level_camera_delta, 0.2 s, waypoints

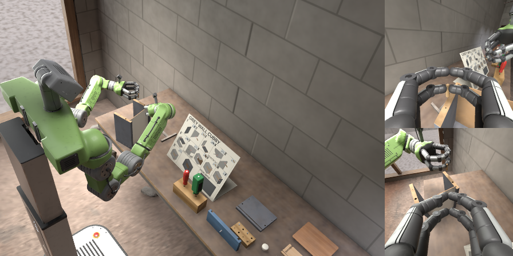R -129 1224 1471, -36 57 74, 90 0 44, 0, tips 18 -7 146, 18 6 146, -18 7 146, -18 -7 146. L -211 1240 1636, 98 8 -16, -16 0 -99, 0, tips 18 7 130, 18 -6 129, -18 -11 130, -18 7 131. Base. Camera 2340, 6 67 74, 100 -8 0

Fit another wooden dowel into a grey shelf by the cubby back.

R500500500t500503499i500497499m500497499r500504499 L528502481500500500500t500499500i500501500m500503499r500497499 B500500500
